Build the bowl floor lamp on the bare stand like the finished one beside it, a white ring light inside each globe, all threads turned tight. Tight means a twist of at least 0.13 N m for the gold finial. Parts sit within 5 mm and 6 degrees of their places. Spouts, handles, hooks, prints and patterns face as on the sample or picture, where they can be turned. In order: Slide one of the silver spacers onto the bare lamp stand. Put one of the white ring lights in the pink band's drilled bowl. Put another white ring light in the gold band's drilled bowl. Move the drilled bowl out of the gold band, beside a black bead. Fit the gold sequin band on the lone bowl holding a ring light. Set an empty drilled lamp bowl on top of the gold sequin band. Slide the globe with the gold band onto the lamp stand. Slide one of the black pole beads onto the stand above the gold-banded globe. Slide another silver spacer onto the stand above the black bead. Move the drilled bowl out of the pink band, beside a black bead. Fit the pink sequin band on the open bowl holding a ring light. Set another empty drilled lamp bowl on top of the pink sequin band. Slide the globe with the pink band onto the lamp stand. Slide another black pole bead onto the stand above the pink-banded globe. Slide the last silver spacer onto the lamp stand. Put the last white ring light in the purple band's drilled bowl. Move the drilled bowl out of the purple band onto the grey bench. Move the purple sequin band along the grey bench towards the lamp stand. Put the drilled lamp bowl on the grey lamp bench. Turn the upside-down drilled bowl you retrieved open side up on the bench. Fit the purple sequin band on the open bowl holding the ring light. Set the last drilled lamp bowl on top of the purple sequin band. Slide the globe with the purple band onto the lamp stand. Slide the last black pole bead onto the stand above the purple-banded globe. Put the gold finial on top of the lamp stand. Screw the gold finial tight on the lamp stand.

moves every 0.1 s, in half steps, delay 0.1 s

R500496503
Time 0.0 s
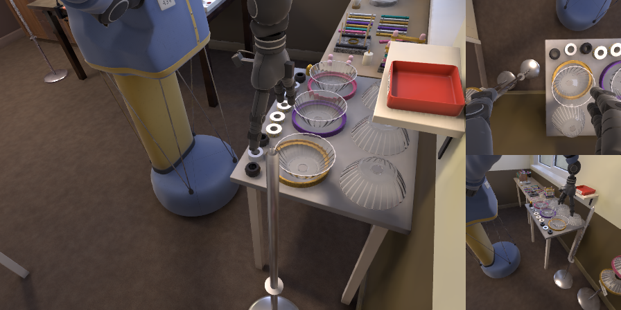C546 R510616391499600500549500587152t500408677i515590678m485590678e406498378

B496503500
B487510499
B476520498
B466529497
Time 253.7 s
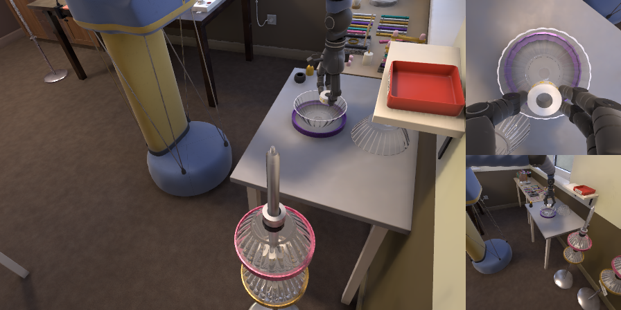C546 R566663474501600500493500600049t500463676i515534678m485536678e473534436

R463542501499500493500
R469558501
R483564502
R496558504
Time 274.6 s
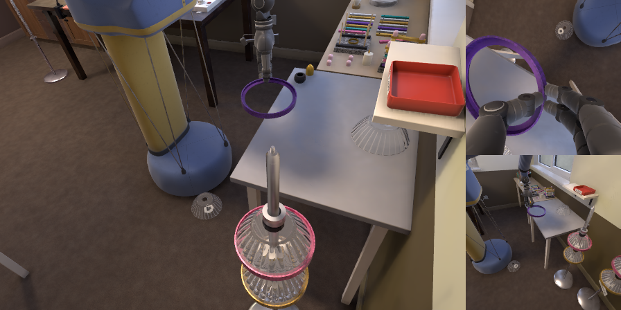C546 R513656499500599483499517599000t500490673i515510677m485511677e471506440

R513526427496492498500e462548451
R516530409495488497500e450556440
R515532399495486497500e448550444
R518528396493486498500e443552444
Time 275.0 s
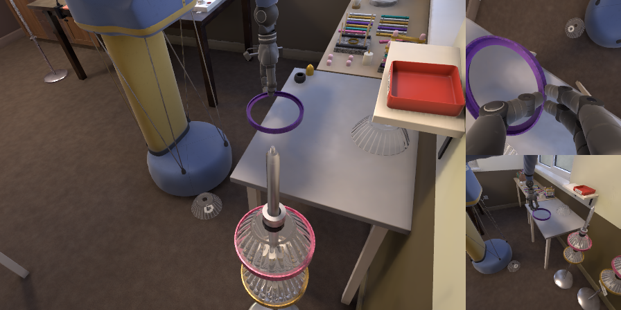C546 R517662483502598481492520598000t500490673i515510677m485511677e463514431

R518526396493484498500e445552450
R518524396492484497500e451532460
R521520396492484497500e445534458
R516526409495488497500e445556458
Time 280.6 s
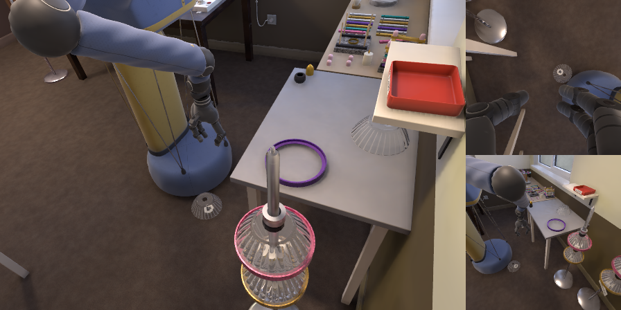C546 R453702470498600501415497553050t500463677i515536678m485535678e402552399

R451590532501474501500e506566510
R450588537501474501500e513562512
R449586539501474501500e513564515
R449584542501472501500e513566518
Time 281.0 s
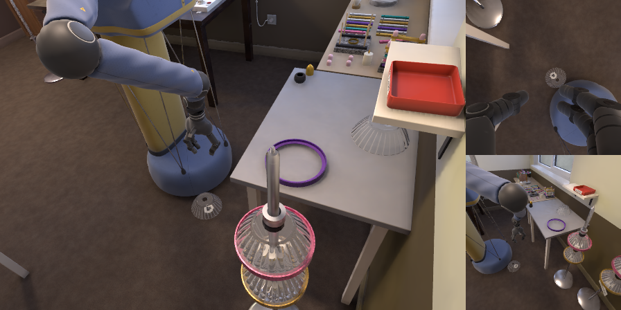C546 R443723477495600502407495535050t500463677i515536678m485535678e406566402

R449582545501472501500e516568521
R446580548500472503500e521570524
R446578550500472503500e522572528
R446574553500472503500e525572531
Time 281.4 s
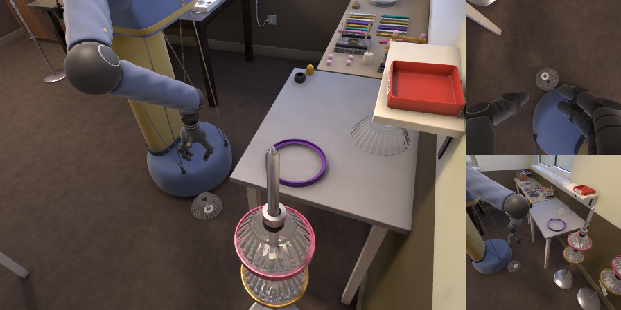C546 R432741486493600501401493515050t500463677i515536678m485535678e411581406

R445574556500472503500e526574536
R445572559500472503500e527574540
R447570558500472503500e520574541
R453572552500476503500e481584536
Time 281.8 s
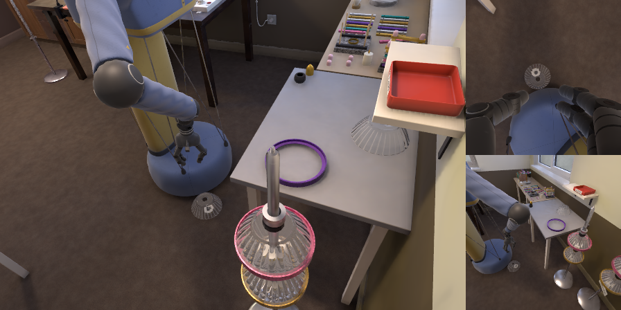C546 R420758497490600499401490494050t500463677i515536678m485535678e418597415

R462574539499482501500e436588527
R473578527500488500500e418584525
R485578516500492500500e422574526
R494560505e435554520
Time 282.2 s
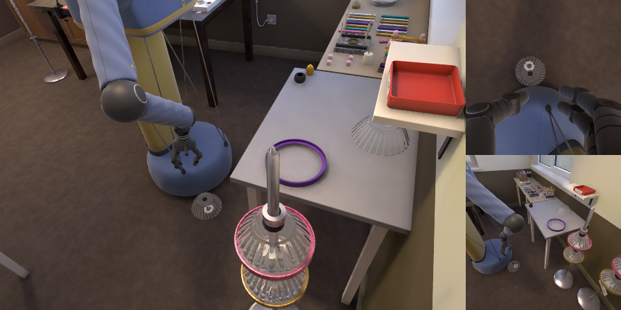C546 R412774506489599498403488480050t500463677i515536678m485535678e409616422

R497540503e444536512
R500518500e463518503
hold
hold
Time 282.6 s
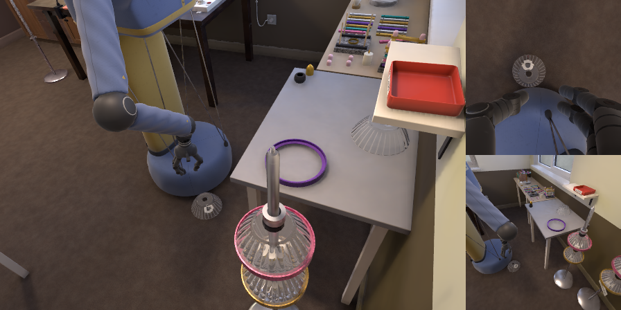C546 R411784507489599497403488478050t500463677i515536678m485535678e399625426

hold
hold
R501502501
R501512501e497512500
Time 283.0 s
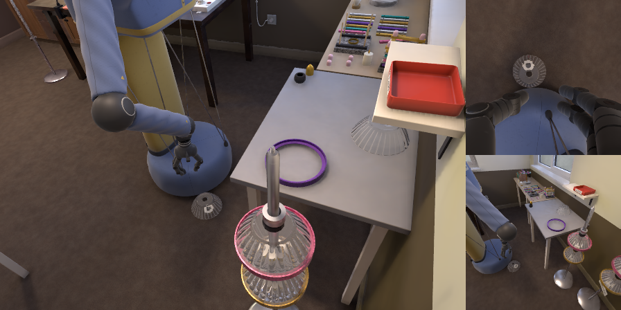C546 R411784507489599497403489479050t500463677i515536678m485535678e398625426

R499524501e497526497
R499534501e497538497
R501542501e499542499
R500552503e500548503
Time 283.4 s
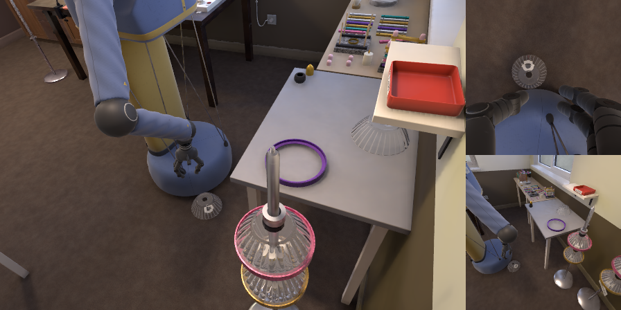C546 R411790507489599497403489479050t500463677i515536678m485535678e398630426

R499552501e500548503
R500546500e499544501
R500536500e499538499
R500538500e499540499
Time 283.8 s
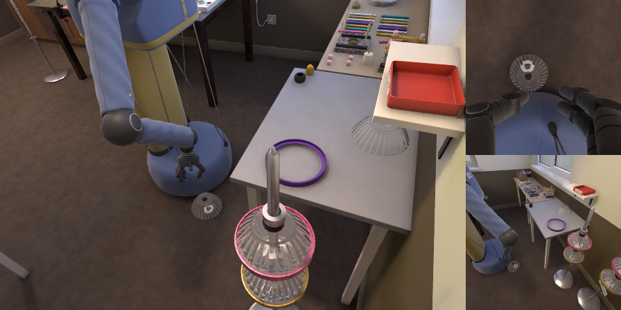C546 R411801507489599497403489479050t500463677i515536678m485535678e398640426

R500538500e499540499
R500538500e499540499
R500538503e499540499
R500540503e500542500
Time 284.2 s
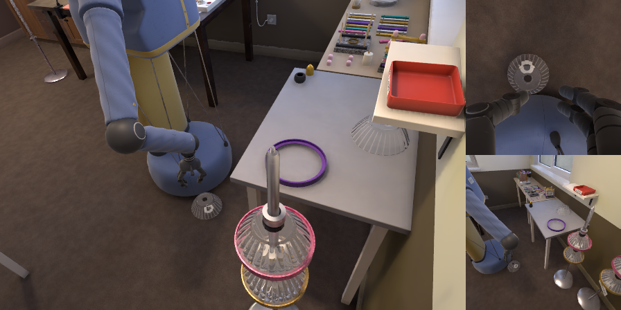C546 R411810507489599497403489479050t500463677i515536678m485535678e398649426

R500538500e499540499
R500538500e499540499
R500538500e499540499
R499540501e499542499
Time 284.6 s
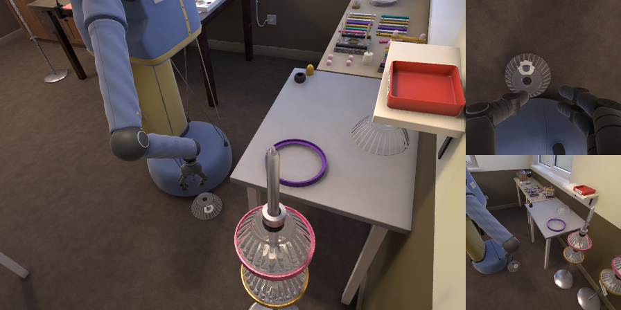C546 R411819507489599497403489479050t500463677i515536678m485535678e398658426

R500542500e499542499
R500542500e500544500
R501540501e499542499
R501536501e497540497
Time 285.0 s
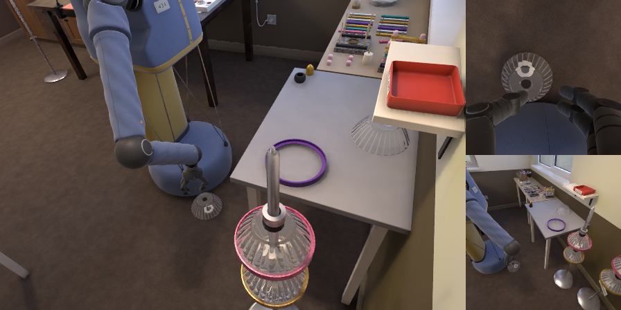C546 R411828507489599497403489479050t500463677i515536678m485535678e398667426

R499530501e498538494
R499518501e498526494
R500506500
hold
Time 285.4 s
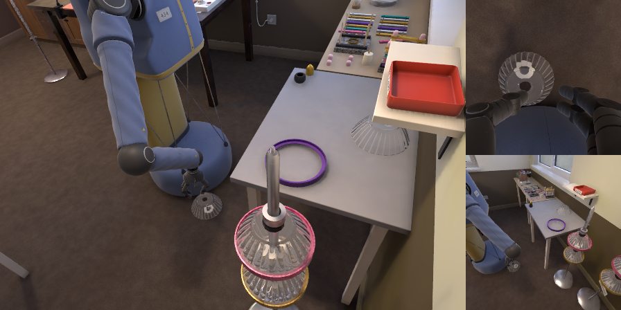C546 R411834507489599497403489479050t500463677i515536678m485535678e398675425

R500500500
hold
hold
R500510503
R498522504
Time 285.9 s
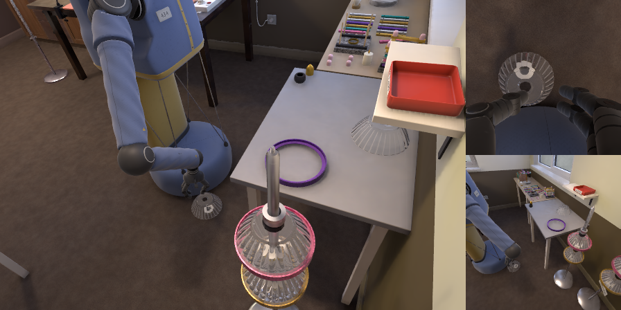C546 R411834507489599497403489479050t500463677i515536678m485535678e398675425

R498540507e476532521
R498554507e469542528
R495556507
R500548506
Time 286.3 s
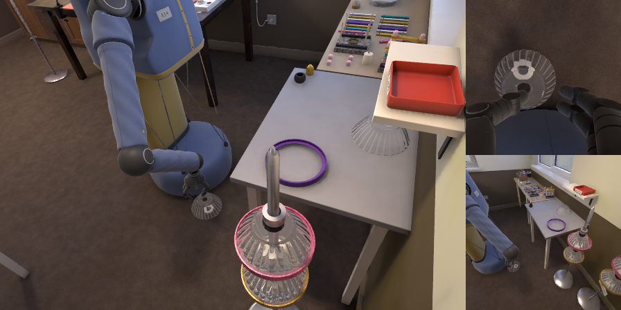C546 R410842508489599497403488479050t500463677i515536678m485535678e395681430

R500536503
R497528503
R499522501
R499522499
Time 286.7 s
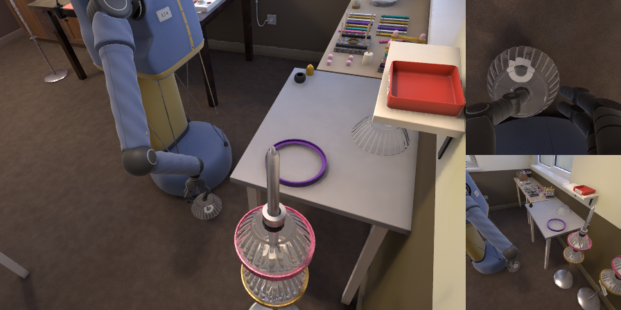C546 R410851509489599497403488479050t500463677i515536678m485535678e396686434

R496522498
R495520497
R499512490
R503504482
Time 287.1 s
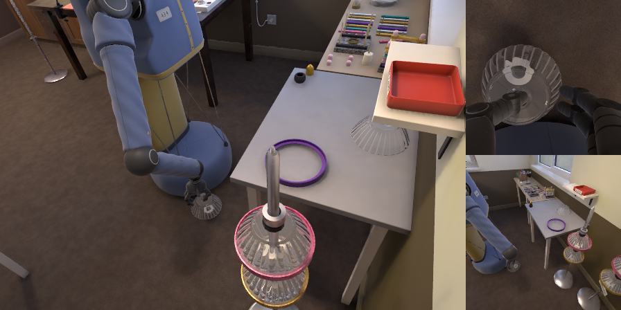C546 R410856508489599497403489479050t500463677i515536678m485535678e396688436

R506500479
R507500481t500499500
R505498488
R502498493
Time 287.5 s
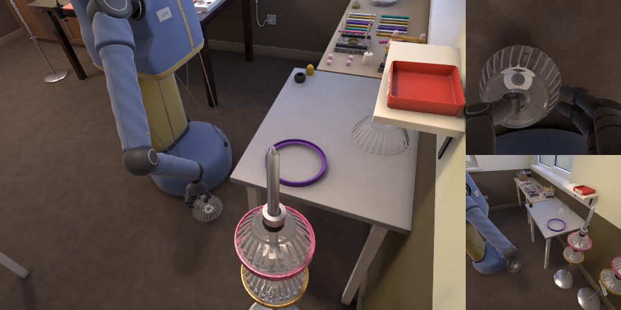C546 R411857505489599497403489478050t500464676i515536678m485535678e396687435

hold
Ri500496500m500496500
Ri500495500m500495500
Rm500495500
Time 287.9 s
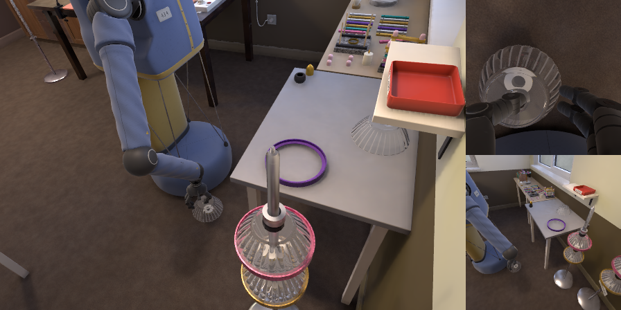C546 R411857504489599497403489479050t500463676i515535678m485535678e396687435

Ri500495500m500495500
Ri500496500m500495500
Ri500496500m500495500
Ri500496500m500495500
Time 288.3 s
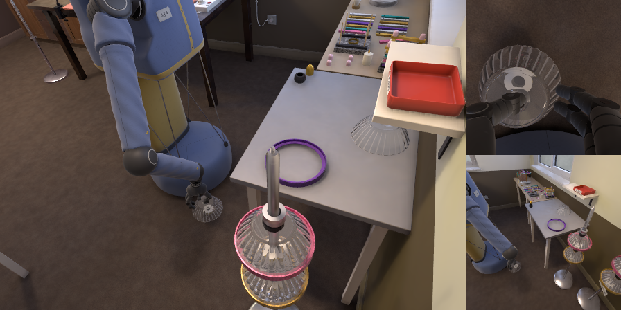C546 R411857504489599497403489479044t500463676i515529678m485529678e396687435

Ri500496500m500495500
Ri500496500m500495500
Ri500496500m500495500
Ri500496500m500495500
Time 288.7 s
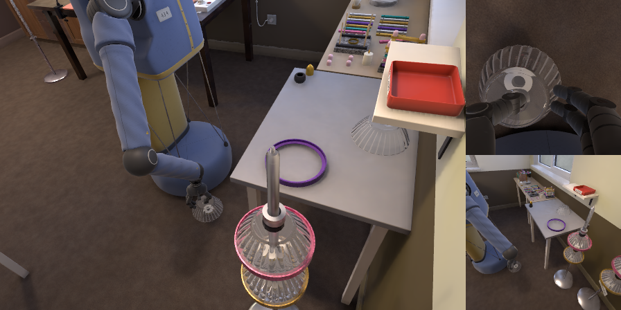C546 R411857504489599497403489479039t500463676i515525678m485523678e396687435

Ri500496500m500499500
Ri500496500
Ri500496500
Ri500496500
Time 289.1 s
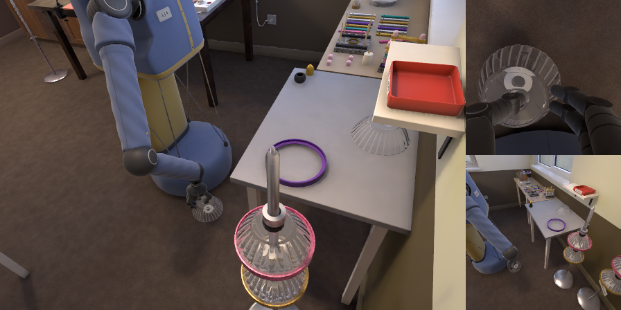C546 R411857504489599497403489479036t500462676i515520678m485521678e396687435

Rt500502500i500499500m500497499
Rt500506499i500498499m500495499
Rt500509498i500496498m500493498
Ri500495498
